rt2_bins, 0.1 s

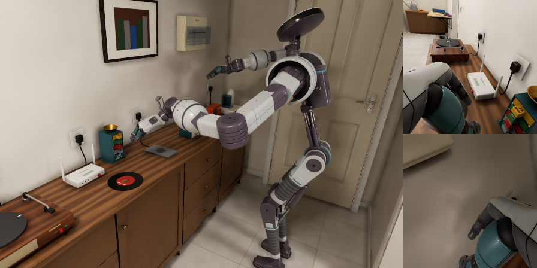R 778 -334 362, 68 47 -57, 57 -82 0, 21, tips 22 29 154, 23 87 155, 9 54 92. L 701 597 184, 61 1 -80, 1 -100 -1, 21, tips 22 -30 153, 23 -87 155, 9 -54 92. Base. Camera -238 1636 771, 44 -82 -38, -87 -49 5

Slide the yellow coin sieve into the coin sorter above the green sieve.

0 128 128 128 128 128 128 210 128 128 128 128 128 128 128 128 128 121 128 129 128 117 128 211 128 128 128 128 128 128 128 128 128 128 128 128
